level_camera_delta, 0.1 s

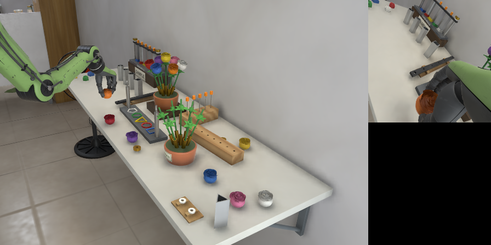R -328 521 1320, 0 100 -1, 43 0 90, 35, tips 15 23 124, 24 73 125, 6 72 125, -10 42 56. Base. Camera 1492, 1 45 89, 100 -2 0

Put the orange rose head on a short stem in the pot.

R538468472494509497486t502525493i498484496m500487496r500501499 B500500500
